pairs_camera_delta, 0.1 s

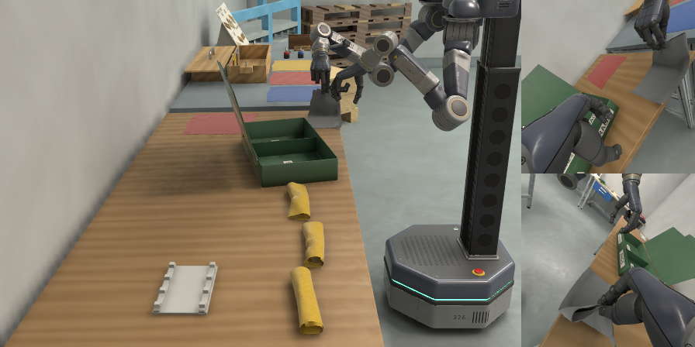R 248 -323 2305, 3 96 27, -7 27 -96, 0, tips 14 37 126, 24 47 124, 7 50 127, -10 43 56, -22 42 51. L 292 -255 2022, -4 91 42, 88 23 -41, 45, tips 15 -17 124, 24 -77 126, 7 -77 126, -10 -40 66, -21 -39 60. Base. Camera 1542, -4 -92 -38

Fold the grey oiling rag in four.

R: position x=-1 y=+7 z=-11 rotation rx=+3.2 ry=-0.9 rz=-0.7 thumb thumb_x=+5 thumb_y=+40 thumb_z=-20 index index_x=-6 index_y=-12 index_z=-6 middle middle_x=-3 middle_y=-19 middle_z=-12 ring ring_x=+0 ring_y=+0 ring_z=+0 little little_x=+0 little_y=+0 little_z=+0 | L: position x=+0 y=+0 z=+0 thumb thumb_x=+0 thumb_y=+0 thumb_z=+0 index index_x=-1 index_y=+0 index_z=+0 middle middle_x=+0 middle_y=+0 middle_z=+0 ring ring_x=+0 ring_y=+0 ring_z=+1 little little_x=+1 little_y=+0 little_z=+0 | base forward=+0 left=+0 turn_left=+0.0
